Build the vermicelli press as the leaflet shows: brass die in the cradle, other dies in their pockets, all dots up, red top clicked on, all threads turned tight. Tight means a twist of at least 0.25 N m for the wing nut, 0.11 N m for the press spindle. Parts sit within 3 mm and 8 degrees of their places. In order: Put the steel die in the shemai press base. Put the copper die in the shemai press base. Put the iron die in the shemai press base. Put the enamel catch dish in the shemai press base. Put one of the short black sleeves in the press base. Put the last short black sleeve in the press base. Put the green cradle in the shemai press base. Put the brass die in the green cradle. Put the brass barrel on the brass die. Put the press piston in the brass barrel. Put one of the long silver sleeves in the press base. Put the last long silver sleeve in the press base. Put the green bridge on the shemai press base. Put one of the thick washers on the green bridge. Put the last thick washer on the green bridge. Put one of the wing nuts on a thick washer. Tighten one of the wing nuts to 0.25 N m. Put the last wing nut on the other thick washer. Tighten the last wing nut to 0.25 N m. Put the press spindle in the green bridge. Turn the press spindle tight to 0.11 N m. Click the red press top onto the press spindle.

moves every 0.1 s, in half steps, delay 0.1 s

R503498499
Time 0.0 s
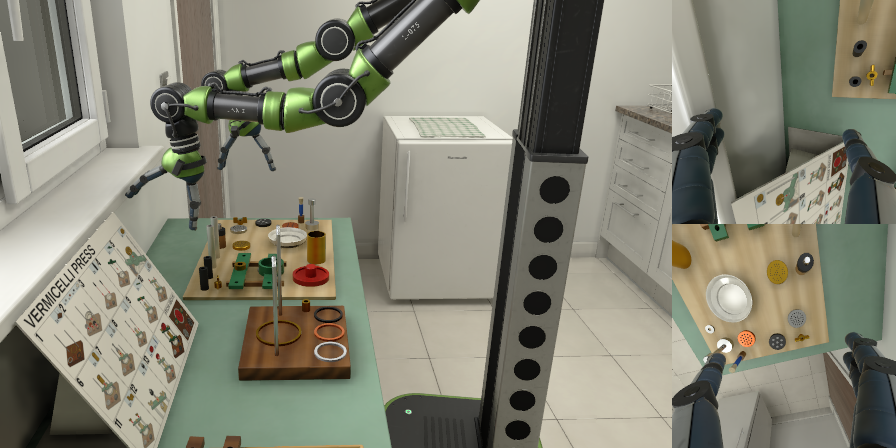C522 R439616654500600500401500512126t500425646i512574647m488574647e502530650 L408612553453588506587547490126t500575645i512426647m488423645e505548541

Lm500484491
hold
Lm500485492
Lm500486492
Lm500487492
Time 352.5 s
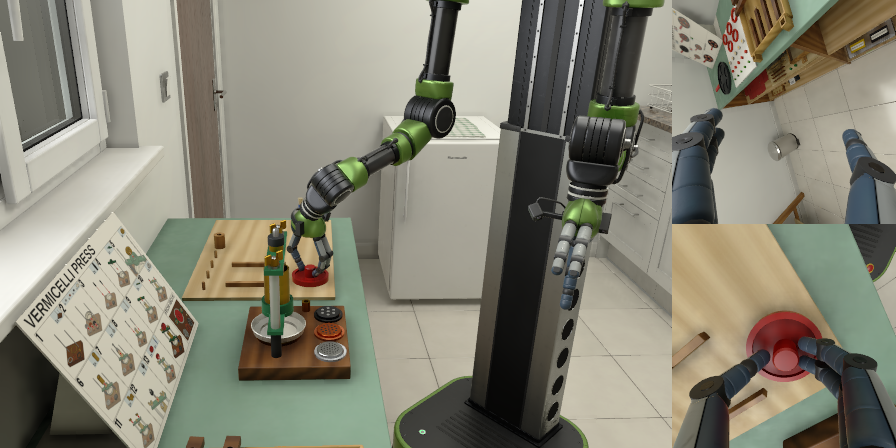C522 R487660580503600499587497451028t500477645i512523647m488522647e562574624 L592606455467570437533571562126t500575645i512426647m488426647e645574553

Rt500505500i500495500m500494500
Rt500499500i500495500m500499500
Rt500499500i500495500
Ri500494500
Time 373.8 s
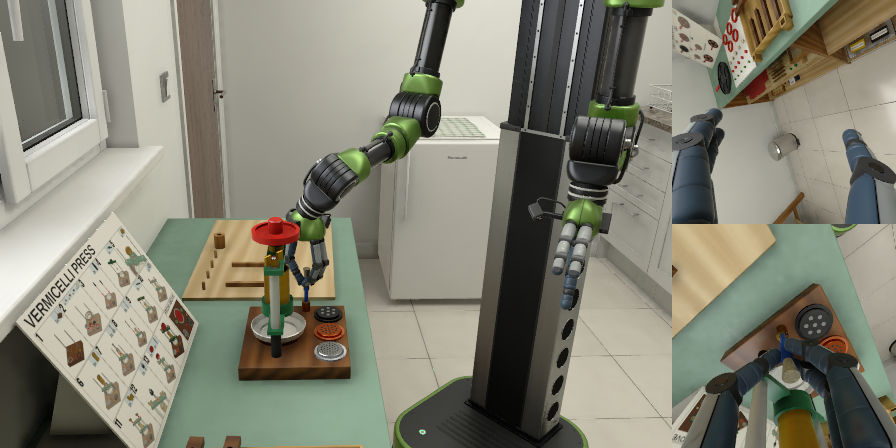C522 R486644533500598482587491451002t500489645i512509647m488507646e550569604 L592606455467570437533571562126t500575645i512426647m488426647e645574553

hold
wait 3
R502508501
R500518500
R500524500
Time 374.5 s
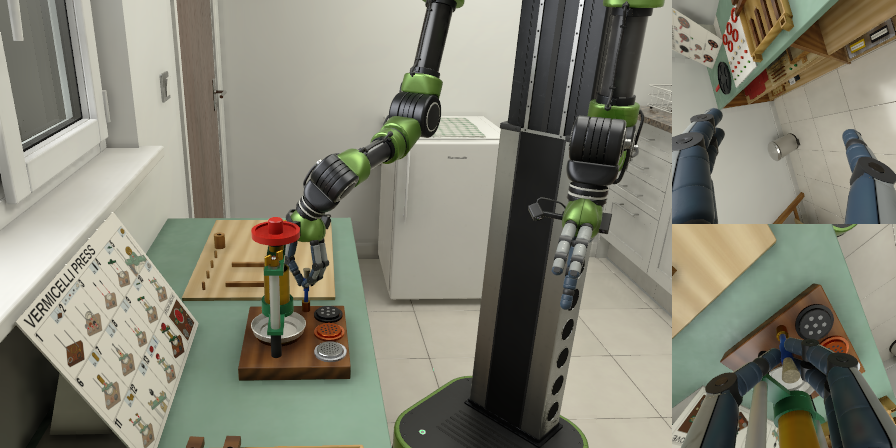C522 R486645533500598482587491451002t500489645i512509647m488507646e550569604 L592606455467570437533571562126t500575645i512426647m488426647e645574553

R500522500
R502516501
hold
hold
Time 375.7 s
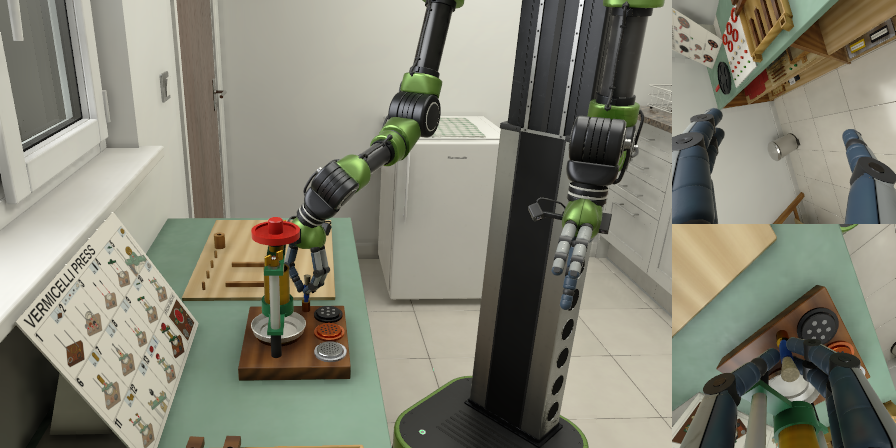C522 R487648533500598482587491451008t500486646i512512647m488510647e549568603 L592606455467570437533571562126t500575645i512426647m488426647e645574553

R527468554t500482500i500518500m500523499
R527446554t500486500m500521499
R522422551m500510500
R521406556i500504499m500501500
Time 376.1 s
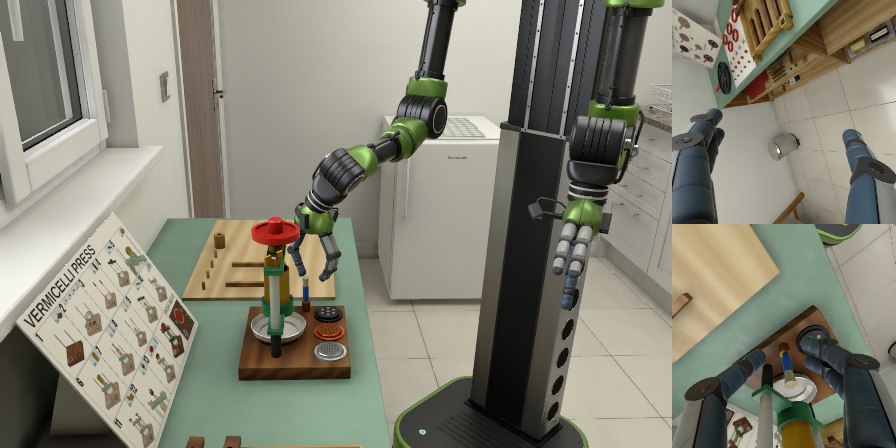C522 R491642542500598481587491451043t500470646i512528647m488532646e555572612 L593606455467570437533571562126t500575645i512426647m488426647e645574553

R522402563499500497500
R525410569
R525422569
R520452557
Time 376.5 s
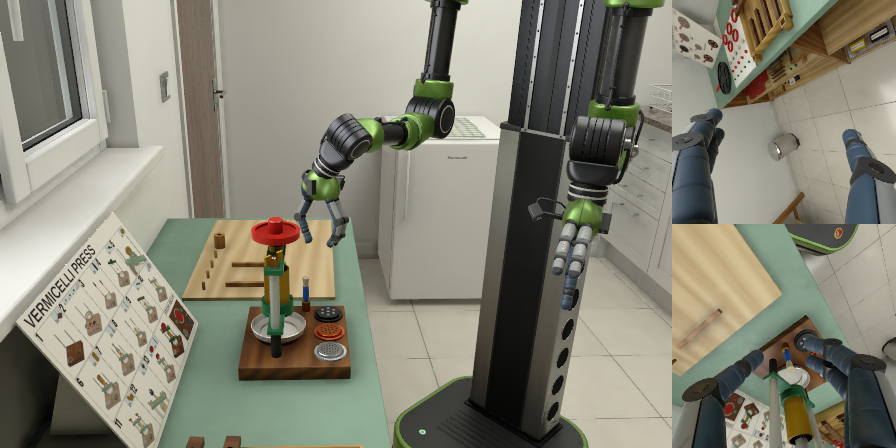C522 R494626552501598481587490451045t500469646i512531646m488531647e561574621 L592606455467570437533571562126t500575645i512426647m488426647e645574553

R516480541
hold
hold
R501500503
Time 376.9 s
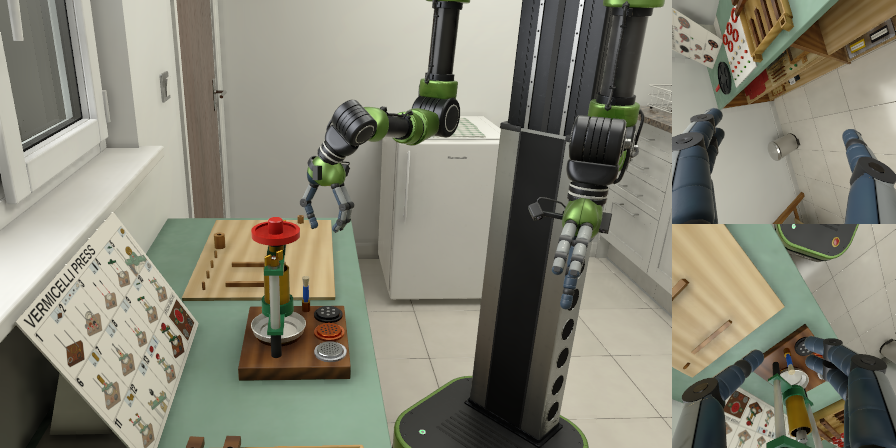C522 R497622559501598481587490451045t500469646i512531646m488531647e566574627 L593606455467570437533571562126t500575645i512426647m488426647e645574553

hold
hold
hold
hold
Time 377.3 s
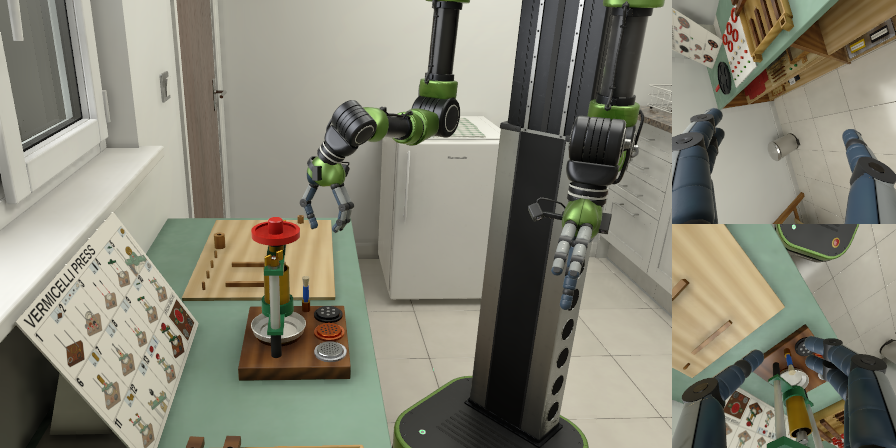C522 R497622559501598481587490451045t500469646i512531646m488531647e566574627 L592606455467570437533571562126t500575645i512426647m488426647e645574553

hold
hold
hold
hold
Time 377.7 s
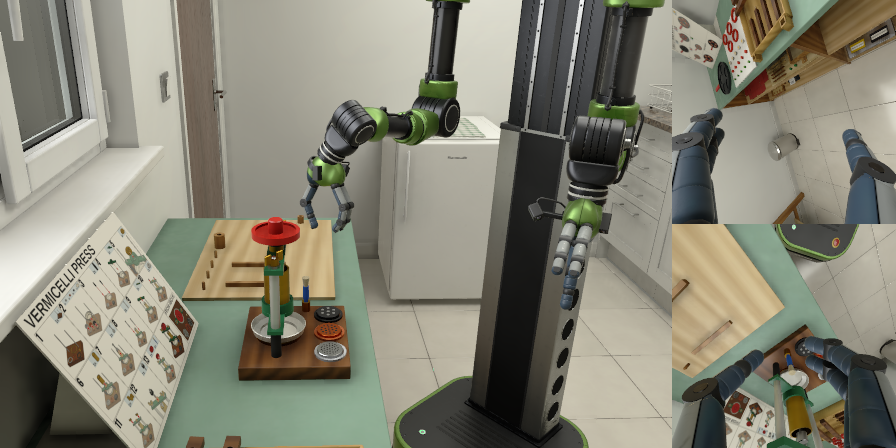C522 R497622559501598481587490451045t500469646i512531646m488531647e566574627 L592606455467570437533571562126t500575645i512426647m488426647e645574553

hold
hold
hold
hold
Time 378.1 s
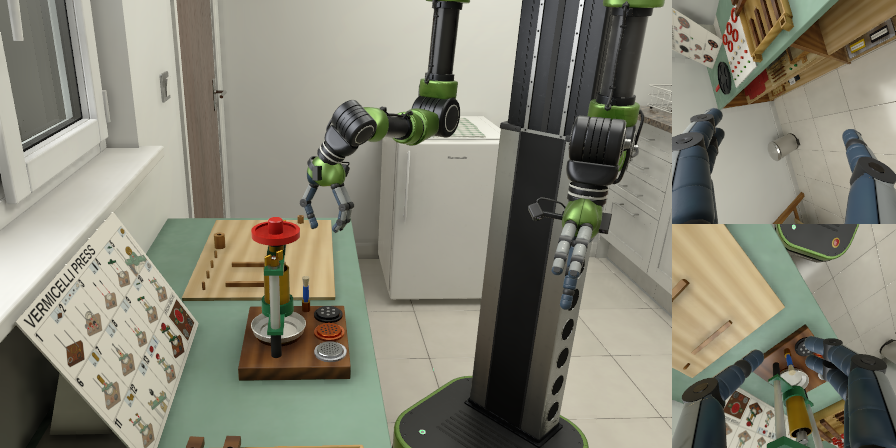C522 R497622559501598481587490451045t500469646i512531646m488531647e566574627 L592606455467570437533571562126t500575645i512426647m488426647e645574553

done
